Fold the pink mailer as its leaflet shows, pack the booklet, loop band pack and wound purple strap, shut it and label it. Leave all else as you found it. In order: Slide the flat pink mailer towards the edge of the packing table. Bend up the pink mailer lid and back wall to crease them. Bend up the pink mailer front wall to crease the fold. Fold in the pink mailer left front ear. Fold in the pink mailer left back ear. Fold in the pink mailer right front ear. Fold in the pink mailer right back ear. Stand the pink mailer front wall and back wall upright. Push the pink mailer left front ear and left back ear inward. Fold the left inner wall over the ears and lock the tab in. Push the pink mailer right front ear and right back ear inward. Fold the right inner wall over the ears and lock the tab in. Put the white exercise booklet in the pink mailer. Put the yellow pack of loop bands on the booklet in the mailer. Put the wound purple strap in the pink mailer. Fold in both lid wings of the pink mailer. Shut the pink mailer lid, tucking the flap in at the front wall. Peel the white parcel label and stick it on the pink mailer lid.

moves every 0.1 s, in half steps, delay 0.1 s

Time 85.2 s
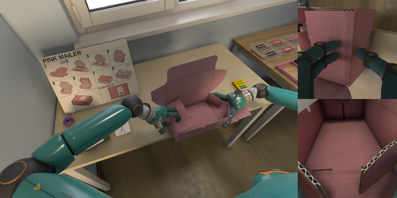C552 R567656353407524472471500596126t500409635i512586638m488586640e667619315 L516641331559579520425562475031t500524645i512477646m488475647e434580265

L500506500497500504500m500502500
L506514499488500528500m500503499
L512522500479500555500i500497501
L513530505477500567500i500500501
L509540504477498567500i500503499m500501501
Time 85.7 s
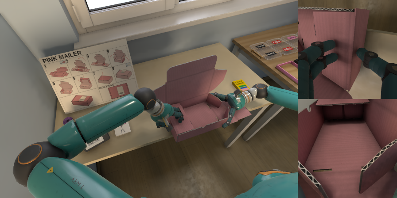C552 R567656353407524472471500596126t500409635i512586639m488585640e667619315 L518644331537592511412538471033t500524645i512472648m488476646e438580274

L504544501480498559500i500504499
L502544500484500550500i500504498
L498540500486500538500i500504499m500503500
L496530499491498527500t500496500i500502499m500501500
L496518497495500515500t500495500
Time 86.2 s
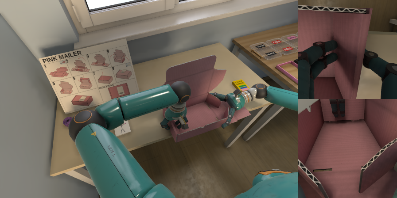C552 R566656353407523472471500596126t500409635i512586639m488585640e667619315 L518654332493600497405492469030t500524645i512477646m488477647e456585298

L495510497496500507500i500499500
L495506497t500495500
L495504497t500495500
L495502497t500495500
L495502497t500495500
